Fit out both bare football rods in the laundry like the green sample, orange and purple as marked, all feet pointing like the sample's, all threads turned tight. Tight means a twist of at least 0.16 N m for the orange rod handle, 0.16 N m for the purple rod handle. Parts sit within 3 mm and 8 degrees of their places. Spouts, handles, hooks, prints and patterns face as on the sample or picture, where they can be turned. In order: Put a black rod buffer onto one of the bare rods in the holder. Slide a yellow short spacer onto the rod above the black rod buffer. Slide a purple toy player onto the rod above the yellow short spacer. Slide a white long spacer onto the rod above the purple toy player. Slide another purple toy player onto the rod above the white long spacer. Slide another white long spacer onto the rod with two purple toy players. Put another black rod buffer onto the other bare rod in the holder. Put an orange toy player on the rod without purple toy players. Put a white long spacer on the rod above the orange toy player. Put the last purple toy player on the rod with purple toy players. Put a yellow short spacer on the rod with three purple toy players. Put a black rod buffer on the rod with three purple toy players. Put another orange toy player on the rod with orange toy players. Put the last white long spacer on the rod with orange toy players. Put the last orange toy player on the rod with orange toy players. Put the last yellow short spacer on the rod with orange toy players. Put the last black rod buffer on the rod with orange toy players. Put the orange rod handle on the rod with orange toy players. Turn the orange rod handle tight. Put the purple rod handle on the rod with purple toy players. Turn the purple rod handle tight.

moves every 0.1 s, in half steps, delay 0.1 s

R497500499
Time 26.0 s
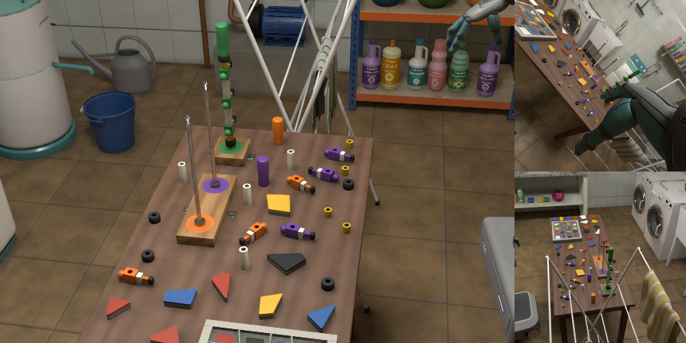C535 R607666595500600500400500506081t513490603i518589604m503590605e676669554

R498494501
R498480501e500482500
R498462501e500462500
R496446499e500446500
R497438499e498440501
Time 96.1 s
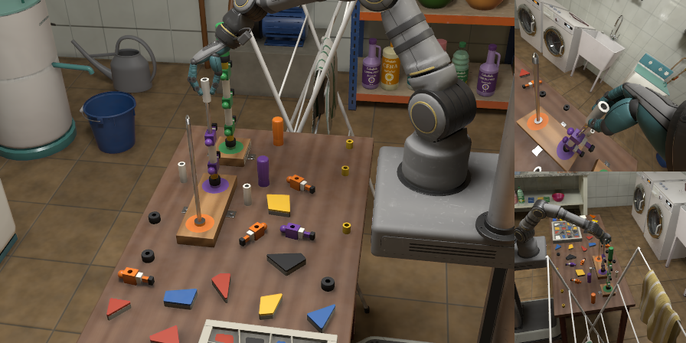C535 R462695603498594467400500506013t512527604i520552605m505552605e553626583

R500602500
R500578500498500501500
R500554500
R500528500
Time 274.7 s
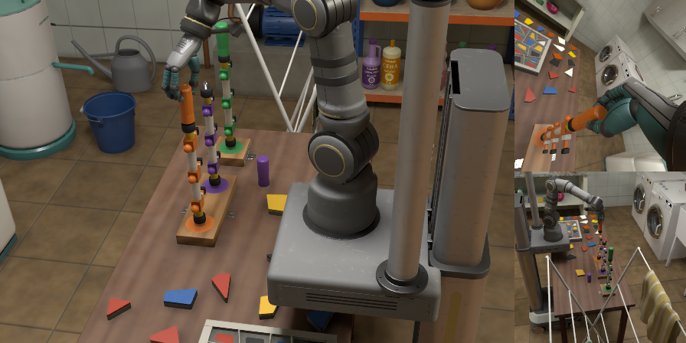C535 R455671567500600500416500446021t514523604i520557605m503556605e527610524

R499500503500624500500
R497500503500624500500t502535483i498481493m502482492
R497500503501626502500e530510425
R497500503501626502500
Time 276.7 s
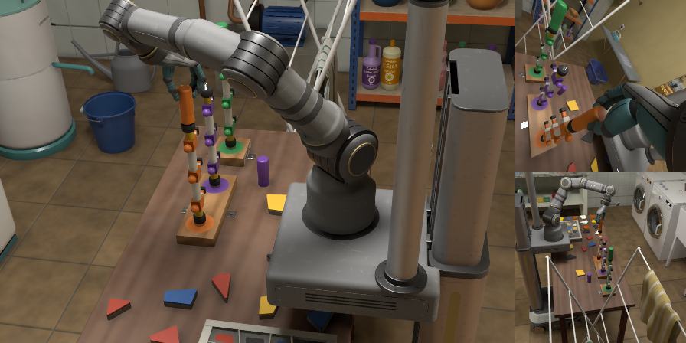C535 R454671567500600501595499530021t511522605i521556605m505557605e488627506

hold
hold
Rt505530487
Rt505531486i497486495m500485493
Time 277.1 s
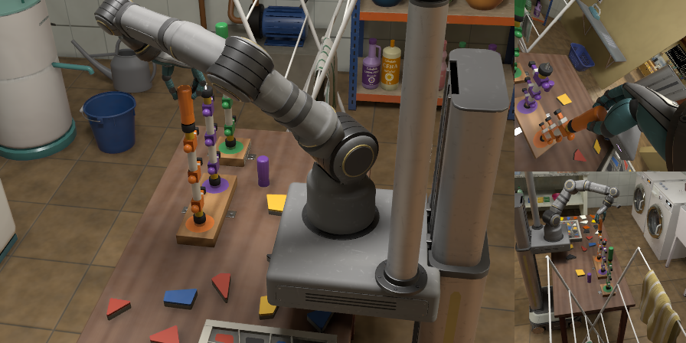C535 R454671567501600500599499515021t512522604i520556605m505556605e486628508

Rt504525491i498489496m500488495
Rt501509498i500496499m500496499
R501498502501496502500t500499500i501500500m500501500
R501498502501486502500t500499500i500501500
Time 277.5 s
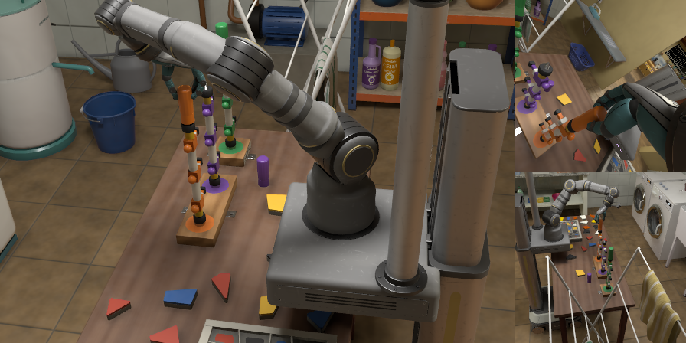C535 R454671567501600500599499515023t512521605i520556605m505557605e487628508

R500500500501472502500t500499500i500502500m500502500
R500500500500448500500t500499500i500503500m500503500
R500500500500424500500t500496500i500505500m500505500e565460473
R500498500500400500500t501496500i500503500m500503500
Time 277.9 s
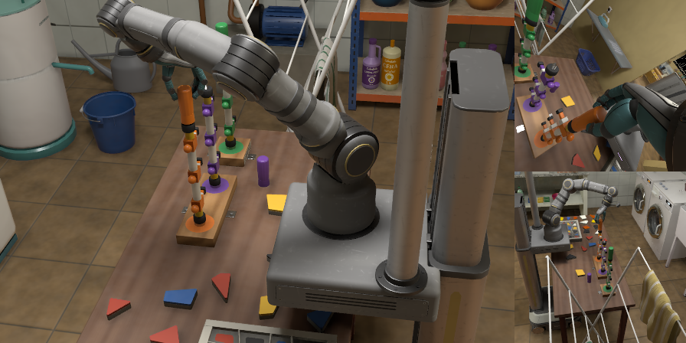C535 R454671567500600500594500535028t512518605i521559605m505560605e492624504

R500498500500388500500t501498500m500501500
R500498500500388500500t501500500i499500500
R498502501499392498500t500501500e613458510
R498504501499392498500e596478486
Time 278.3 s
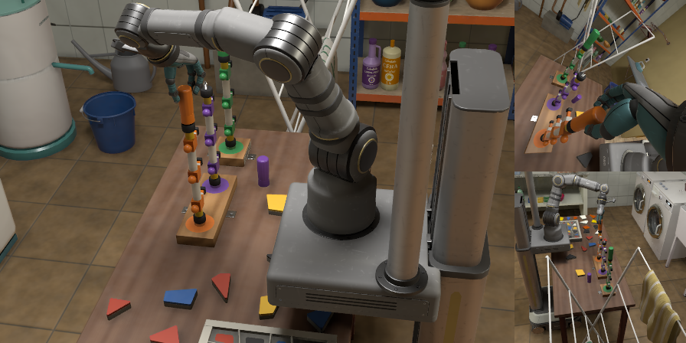C535 R455670567499600500559500581033t512516605i520561605m505562605e508616503

R496504501500388500500t500501500
R497500499500384500500
R500498500501380502500
R501496502501380502500
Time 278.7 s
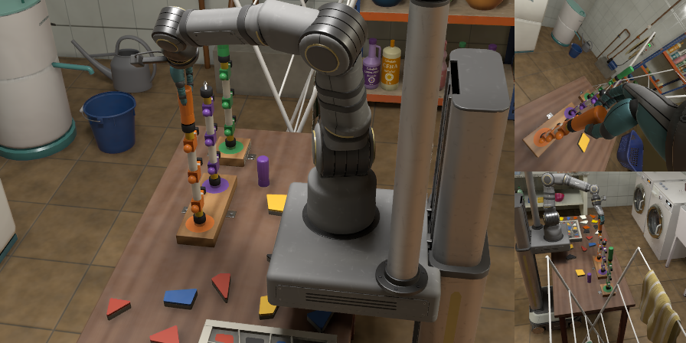C535 R454671567501600499485501599032t512517605i520561605m505561605e528613500

R499496503501378502500
R499498503502380499500
R499500504502378499500
R499500504502380499500
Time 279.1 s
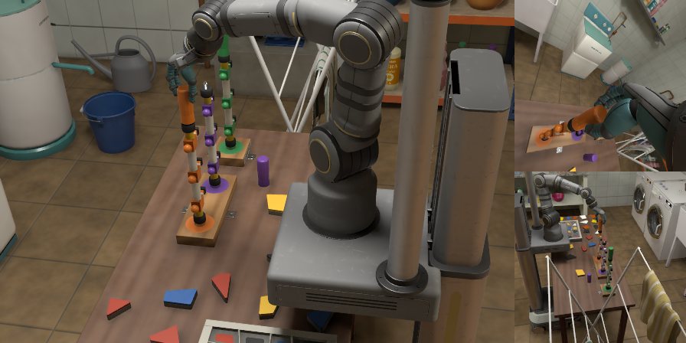C535 R454671566500600500422501563032t512517605i520561605m505561605e539612508

R499500504500378500500
R499500504500378500500e458492564
R497498503501378502500
R497498503501378502500
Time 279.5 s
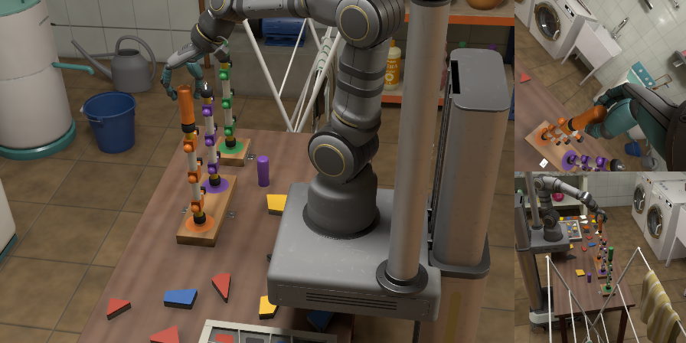C535 R455671567501600500400501503032t512517605i520561605m505561605e537611517

R497498503501378502500
R499500503500378500500
R500502500500378500500
R500502500500378500500
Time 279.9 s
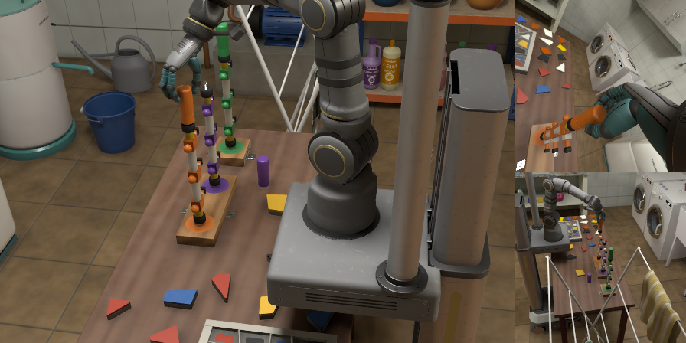C535 R454671567500600501431501427032t512517605i520561605m505561605e518612531

R500500500498378501500
R501500502497390499500
R500500500499410498500
R500500500500440500500
